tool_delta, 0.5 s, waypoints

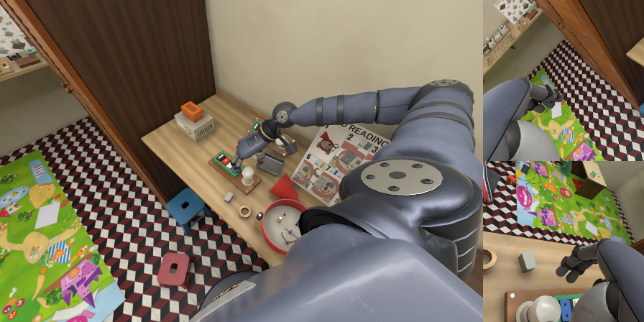R 26 555 384, 0 100 0, -97 0 -26, 53, tips 13 12 124, 24 81 125, 6 81 126, -10 40 61, -22 40 55. L -399 182 157, 0 100 0, 59 0 -81, 96, tips 15 12 123, 21 -106 124, 4 -106 125, -13 -107 122, -28 -104 102. Base. Head -36 54. Camera 696, 0 81 59, 100 0 0

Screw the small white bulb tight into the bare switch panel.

R535509438499501451501t502500501i500500500m500500500r500500505l500500504 L499499500 B500500500
